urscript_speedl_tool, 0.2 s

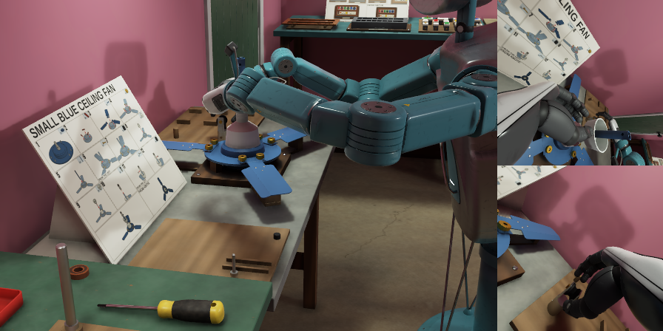R -78 529 1781, -37 93 -1, -93 -37 -3, 46, tips 15 16 124, 24 77 125, 6 77 125. L -51 361 1424, 23 0 97, 80 -57 -19, 17, tips 15 -31 124, 24 -63 125, 6 -63 126. Base. Camera 616, -1 36 93, 100 2 0

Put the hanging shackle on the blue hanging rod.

speedl(in_tool([-0.002, -0.001, 0.050, 0.00, 0.00, 0.00]), a=5) # right
rq_move(134) # right
set_thumb([0.000, 0.000, 0.000]) # right
set_index([0.000, 0.000, 0.000]) # right
set_middle([0.000, 0.000, 0.000]) # right
speedl(in_tool([0.000, 0.000, 0.000, 0.00, 0.00, 0.00]), a=5) # left
rq_move(212) # left
set_thumb([0.000, 0.000, 0.000]) # left
set_index([0.000, 0.000, 0.000]) # left
set_middle([0.000, 0.000, 0.000]) # left
set_base([0.000, 0.000, 0.00])
